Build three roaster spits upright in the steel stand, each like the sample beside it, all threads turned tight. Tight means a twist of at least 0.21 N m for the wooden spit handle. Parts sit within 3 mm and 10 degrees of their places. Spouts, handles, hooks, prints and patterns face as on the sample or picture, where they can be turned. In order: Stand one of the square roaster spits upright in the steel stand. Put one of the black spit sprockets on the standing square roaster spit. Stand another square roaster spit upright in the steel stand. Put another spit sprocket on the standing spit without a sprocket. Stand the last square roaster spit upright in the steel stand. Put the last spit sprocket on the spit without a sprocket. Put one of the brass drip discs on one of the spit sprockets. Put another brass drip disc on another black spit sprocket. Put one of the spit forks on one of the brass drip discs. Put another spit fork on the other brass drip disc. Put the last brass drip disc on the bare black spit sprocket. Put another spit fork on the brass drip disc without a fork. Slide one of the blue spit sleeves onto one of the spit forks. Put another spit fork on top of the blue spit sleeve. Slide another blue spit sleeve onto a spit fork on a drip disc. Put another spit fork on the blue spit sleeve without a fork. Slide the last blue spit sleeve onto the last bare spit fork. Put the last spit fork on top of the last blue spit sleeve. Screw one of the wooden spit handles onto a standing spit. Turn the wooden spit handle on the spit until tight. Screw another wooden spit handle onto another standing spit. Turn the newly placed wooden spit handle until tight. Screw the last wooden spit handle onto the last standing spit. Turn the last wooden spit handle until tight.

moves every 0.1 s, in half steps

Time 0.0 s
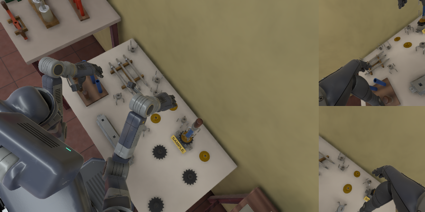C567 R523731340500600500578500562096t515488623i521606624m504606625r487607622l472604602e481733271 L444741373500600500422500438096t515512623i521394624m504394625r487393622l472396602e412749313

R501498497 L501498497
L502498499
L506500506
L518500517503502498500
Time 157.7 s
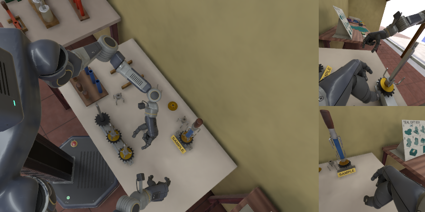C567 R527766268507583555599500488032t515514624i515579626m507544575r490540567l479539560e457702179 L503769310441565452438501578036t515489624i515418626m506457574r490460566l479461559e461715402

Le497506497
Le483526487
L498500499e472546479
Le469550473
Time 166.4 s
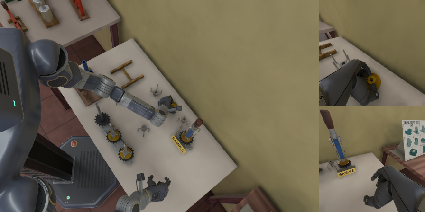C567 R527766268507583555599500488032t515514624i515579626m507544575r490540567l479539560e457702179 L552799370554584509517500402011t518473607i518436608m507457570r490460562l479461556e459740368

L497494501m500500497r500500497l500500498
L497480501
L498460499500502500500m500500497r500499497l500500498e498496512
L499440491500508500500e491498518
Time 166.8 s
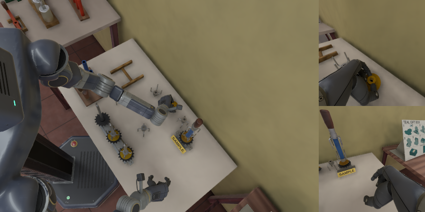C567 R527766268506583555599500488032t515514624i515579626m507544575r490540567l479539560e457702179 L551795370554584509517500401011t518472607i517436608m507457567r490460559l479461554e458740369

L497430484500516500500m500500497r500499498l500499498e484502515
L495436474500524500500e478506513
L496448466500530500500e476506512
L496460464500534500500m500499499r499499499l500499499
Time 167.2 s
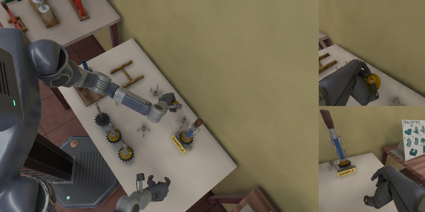C567 R527766268506583555599500488032t515514624i515579626m507544575r490540567l479539560e457702179 L551782364554584500500500400011t518472607i517436608m507457564r490459557l479460552e453741372

L497464463501536498500
L493468461501536498500
L490470464500536500500m500499499r500498499l500499500
L487470465500536500500e472504511
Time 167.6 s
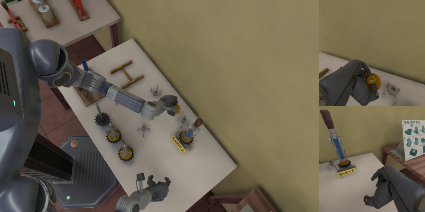C567 R527766268506583555599500488032t515514624i515579626m507544575r490540567l479539560e457702179 L550775355552584485472500404012t518472607i517436608m507455563r490458556l478459551e446743373

L487468467500536500500e474502513
L483468470498538499500e472502511
L482468470498538499500
L479468471500536500500
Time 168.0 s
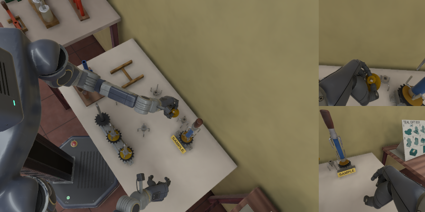C567 R527766268506583555599500488032t515514624i515579626m507544575r490540567l479539560e457702179 L547768348546584471446500416012t518472607i517436608m507455562r490457556l478458551e440743376

L476468472500536500500
L476466474500538500500e484492524
L475466476500538500500e490486533
L475466476500536500500e495482536
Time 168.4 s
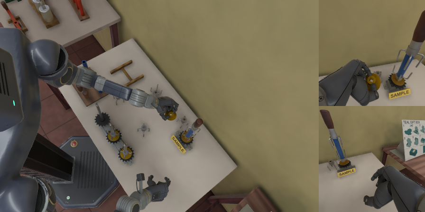C567 R527766268506583555599500488032t515514624i515579626m507544575r490540567l479539560e457702179 L541761341536584459425500434012t518472607i517436608m507455562r490457556l478458551e436742380

L473466475500536500500e498480540
L473466475500538500500e503476544
L472466477500536500500e506472545
L472464477498536499500e509470544
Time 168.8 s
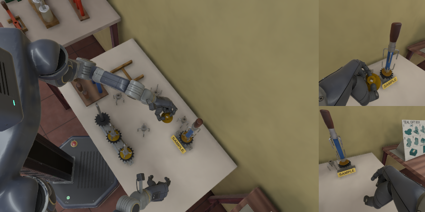C567 R527766268506583555599500488032t515514624i515579626m507544575r490540567l479539560e457702179 L535753335523584451409500458012t518472607i517436608m507455562r490457556l478458551e436737389

L473464475498538499500
L473464475499538502500
L473464475499536502500
L473466475500536500500
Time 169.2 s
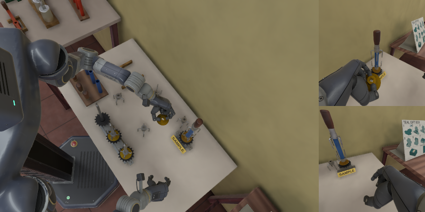C567 R527766268507583555599500488032t515514624i515579626m507544575r490540567l479539560e457702179 L529746329508584446401500485012t518472607i517436608m507455562r490457556l478458551e439730398

L471466476500538500500
L470466478498538499500
L469466480498536499500e520464527
L469466480500536500500e521464523
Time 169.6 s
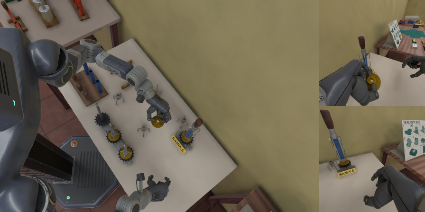C567 R527766268507583555599500488032t515514624i515579626m507544575r490540567l479539560e457702179 L522739324493584446401500513012t518472607i517436608m507455562r490457556l478458551e443722404

L468466482500536500500e524470516
L466468483499536502500e523474513
L465468485499538502500e524478509
L464468487500538500500e523480507
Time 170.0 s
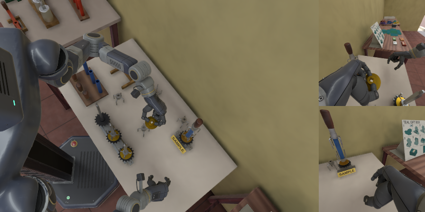C567 R527766268506583555599500488032t515514624i515579626m507544575r490540567l479539560e457702179 L515731321478584451409500541012t518472607i517436608m507455562r490457556l478458551e448716407

L464470488498536499500e522480504
L464470488497536501500t499492496
L461470490499536502500
L460470491500536500500
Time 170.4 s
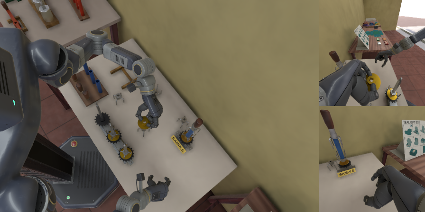C567 R527766268507583555599500488032t515514624i515579626m507544575r490540567l479539560e457702179 L506725318465584458424500564012t517472607i517436609m507455562r490457556l478458551e453712408

L462470494500536500500
L462472494500536500500
L464476495500532500500
L471482498500524500500
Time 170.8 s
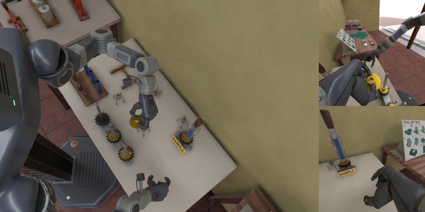C567 R527766268507583555599500488032t515514624i515579626m507544575r490540567l479539560e457702179 L498719317455584469443500582012t517472607i517436609m507455562r490457556l478458551e459709407

L478486500500518500500
L487490501
L494496500
Le501494503
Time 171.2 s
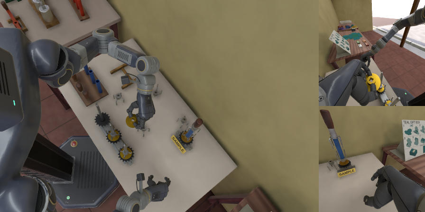C567 R527766268506583555599500488032t515514624i515579626m507544575r490540567l479539560e457702179 L495717318453584473450500587012t517472607i517436609m507455562r490457556l478458551e460708407

hold
hold
hold
B500498505
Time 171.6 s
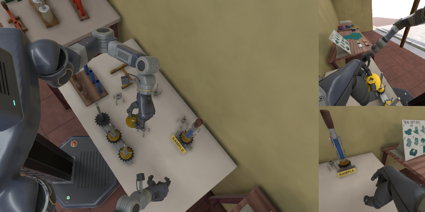C567 R527766268506583555599500488032t515514624i515579626m507544575r490540567l479539560e457702179 L495717317453584473450500587012t517472607i517436609m507455562r490457556l478458551e460707407

L498500499500502500500 B499496515
L498498499 B499493526
L496498499500500500500 B498489535
B498486544
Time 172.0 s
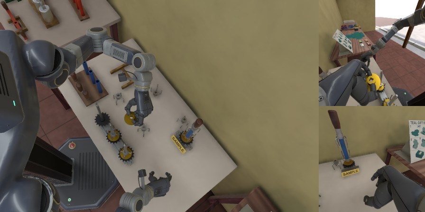C567 R528766273502583556600500495032t515514624i515579626m507544575r490540567l479539560e465702179 L493717321455584469444500583012t517472607i517436609m507455562r490457556l478458551e452707407

B498484553
L498498499 B498482560
B497480566
B497479571
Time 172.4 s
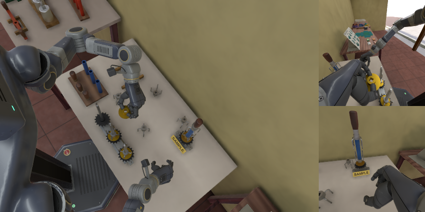C567 R530766287492583555599500514032t515514624i515579626m507544575r490540567l479539560e484702184 L486717328461584462430500572012t517472607i517436609m507455562r490457556l478458551e430707405

B497478575
B497477577
B497477578
B498477577
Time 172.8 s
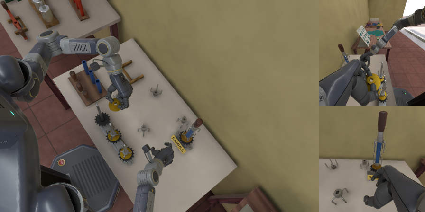C567 R528766306480583552593500537032t515514624i515579626m507544575r490540567l479539560e508702194 L476717335471584454415500553012t517472607i517436609m507455562r490457556l478458551e403707397

B498477575
B497478571
B497480566
B498482560
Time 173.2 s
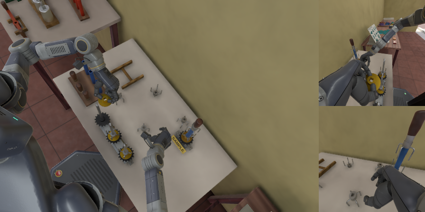C567 R522766322469583546583500556032t515514624i515579626m507544575r490540567l479539560e527702209 L465717339482584448406500533012t517472607i517436609m507455562r490457556l478458551e380707384

B498485553
B498487545
B498490536
B499492526
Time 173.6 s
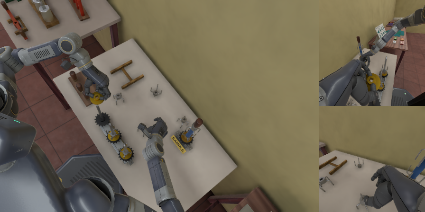C567 R517766332462583541574500567032t515514624i515579626m507544575r490540567l479539560e538702221 L458717341490584446402500519012t517472607i517436609m507455562r490457556l478458551e367707373

B499495515
hold
hold
hold
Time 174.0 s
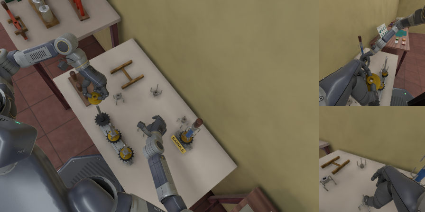C567 R515766334461583540572500569032t515514624i515579626m507544575r490540567l479539560e540702223 L457717341491584446401500517012t517472607i517436609m507455562r490457556l478458551e365707371

hold
hold
hold
L509510495
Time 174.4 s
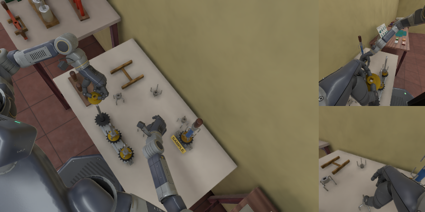C567 R515766334461583540572500569032t515514624i515579626m507544575r490540567l479539560e539702223 L457718341491584446401500517012t517472607i517436609m507455562r490457556l478458551e365707371

L523522492
L534534489500498500500
L540542489
L535536490
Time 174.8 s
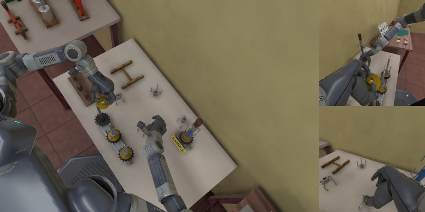C567 R515766334461583540572500569032t515514624i515579626m507544575r490540567l479539560e540702223 L465726339491584446401500516012t517472607i517436609m507455562r490457556l478458551e370711371

L523526492502498499500
L511512494
hold
hold
hold
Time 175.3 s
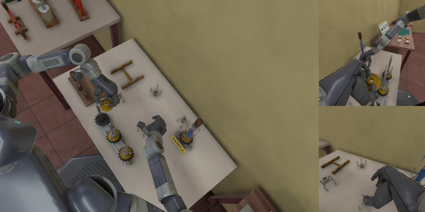C567 R515766334461583540572500569032t515514624i515579626m507544575r490540567l479539560e540702223 L467728338492584446401500515012t517472607i517436609m507455562r490457556l478458551e373712370

L480500504497500499500
L461504509497502499500e466506486
L451506510497502499500e458506482
L451508510497502499500
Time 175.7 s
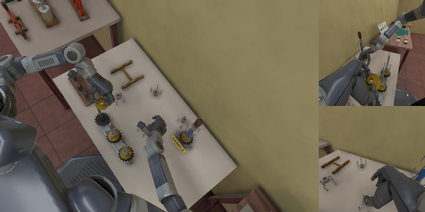C567 R515766334461583540572500569032t515514624i515579626m507544575r490540567l479539560e540702223 L460729340492583445401501516012t517472607i517436609m507455562r490457556l478458551e366713368

L464514506
L480520503498502501500
L492524501
L498530501
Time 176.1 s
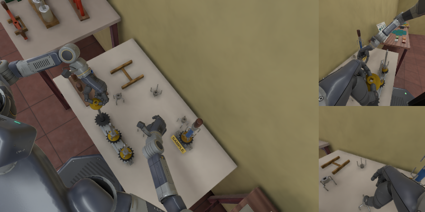C567 R515766334461583540572500569032t515514624i515579626m507544575r490540567l479539560e540702223 L455734341492582444401501517012t517472607i517436609m507455562r490457556l478458551e362717363

L500532500
L497538499
L497556499e496518482
L499576498e496524476
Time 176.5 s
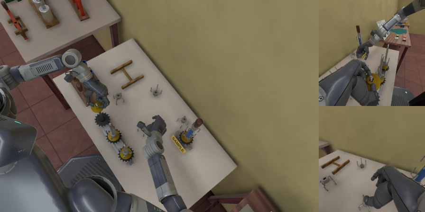C567 R515766334461583540572500569032t515514624i515579626m507544575r490540567l479539560e540702223 L455743341491582444401501517012t517472607i517436609m507455562r490457556l478458551e361721360

L499588498e499530471
L499592498e502530470
L497592499e505528471
L497592499e508526474
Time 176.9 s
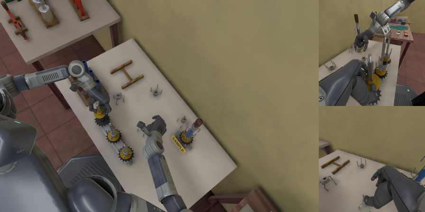C567 R515766334461583540572500569032t515514624i515579626m507544575r490540567l479539560e540702223 L455764341491582443401501517012t517472607i517436609m507455562r490457556l478458551e361727353

L499584498
L499570498
L500550500
L499532498
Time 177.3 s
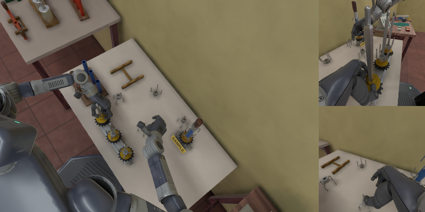C567 R515766334461583540572500569032t515514624i515579626m507544575r490540567l479539560e540702223 L455780341491582444401501517012t517472607i517436609m507455562r490457556l478458551e363732348

L499516498
hold
hold
R505504515503502501500 L498500501t500496498i501506498
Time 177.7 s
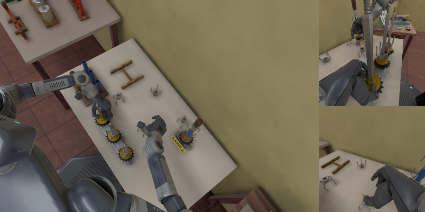C567 R515766334461583540572500569032t515514624i515579626m507544575r490540567l479539560e540702223 L455782341491582444401501517012t517472607i517436609m507455562r490457556l478458551e364733348

R511508534506506504500 Lt500501500i500501500
R518512553508508506500 Lt500502500i500499500
R525514568511510507500 Lt500503501i500497500
R529518579511512509500e489540556 Lt499504501i499496500
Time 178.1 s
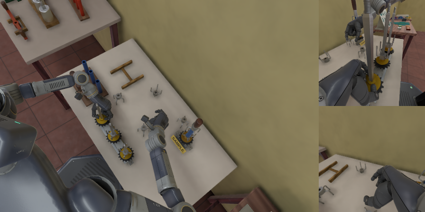C567 R520769345460579547576500565032t515514624i515579626m507544575r490540567l479539560e538709230 L455782341491582444401501517015t517474607i517434609m507455562r490457556l478458551e364733348

R531520585513514508500e486542564 L498498501t499507500i499491499m500501503r500501502l500501501
R531520587513514508500e479544564 L501490516t498510501m500501506r500502506l501502505
R531520585514514510500e474542566 L505482534t499508500r500501504l500501503
R531518580513512508500 L506474551502498499500t500501499m500500506r500503504l501502503
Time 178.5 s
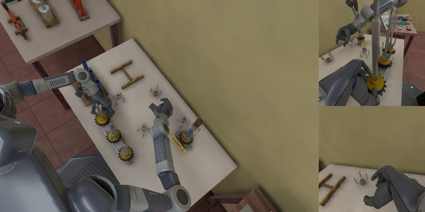C567 R526773365459571558582500557032t515514624i515579626m507544575r490540567l479539560e534717245 L456780345491582444401501517028t516484608i516426608m507456567r490458560l478460555e365731350

R528516571513512506500 L505466559504496501500t501497499m500500506r500502504l501502503
R520512554510510505500 L499454559509488503500r500501505e496472533
R512508536506508504500 L491444556514480504500m500500503e476468523
R506500517 L485442549518474504500l500500501
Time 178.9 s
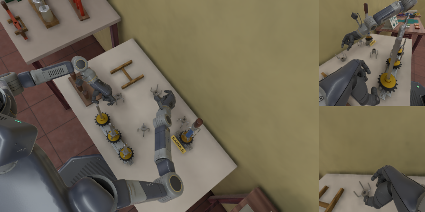C567 R531777378460565565586500552032t515514624i515579626m507544575r490540567l479539560e530722256 L456771359495586449400498508025t516481607i516425608m507456573r490460565l479462558e363725356

L480446542521472506500l500500501
R499498496502500499500 L479458543521472506500
L477470550521472506500l500499501
L474478555521472506500
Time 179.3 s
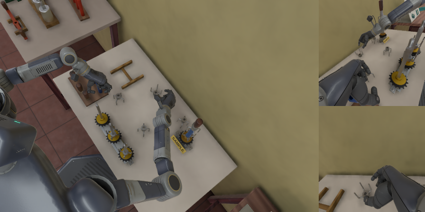C567 R531776379461564566586500551032t515514624i515579626m507544575r490540567l479539560e529723256 L452762370500593463401495486025t516481607i516425608m507456574r490460566l478462559e355721356

L474482555523472505500e472482497
L474486555523470505500
R499498498 L473490558521470506500
L472492560521472506500
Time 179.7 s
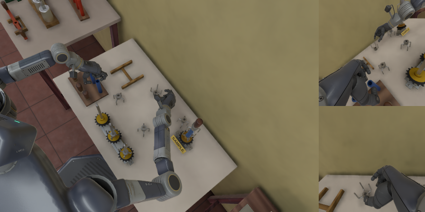C567 R531776379461564566586500551032t515514624i515579626m507544575r490540567l479539560e529723256 L446759384503598479407495463025t517481607i516425608m507456574r490460566l478461559e350718354

L472494560523472507500
L475496557521474506500
L477498552518476504500e496496499
L480498542514480504500
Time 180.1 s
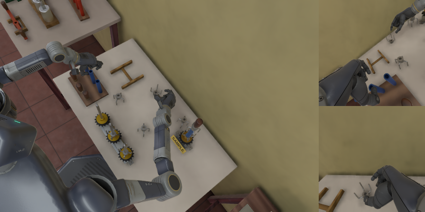C567 R531776379461564566586500551032t515514624i515579626m507544575r490540567l479539560e529723256 L440758398502600495417498444025t517481607i516425608m507456574r490460566l478461559e348717353

L486498528512486504500
L494498513
hold
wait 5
L501498496
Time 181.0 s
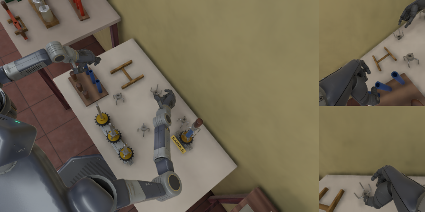C567 R531776379461564566586500551032t515514624i515579626m507544575r490540567l479539560e529723256 L439758402500600500421500439025t517481607i516425608m507456574r490460566l478461559e347717353

hold
hold
L499500498
hold
Re492510501
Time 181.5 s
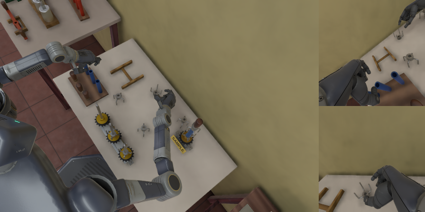C567 R531776379461564566586500551032t515514624i515579626m507544575r490540567l479539560e529723256 L439758402500600500421500439025t517481607i516425608m507456574r490460566l478461559e347717353

Re480522496
R499498498e475528496
Re472530497
Re470530498
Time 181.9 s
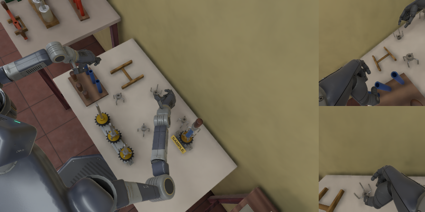C567 R531776379461564566586500551032t515514624i515579626m507544575r490540567l479539560e524729255 L439758402500600500421500439025t517481607i516425608m507456574r490460566l478461559e347717353

Re466528501
Re463530502
Re461530505
Re460528507
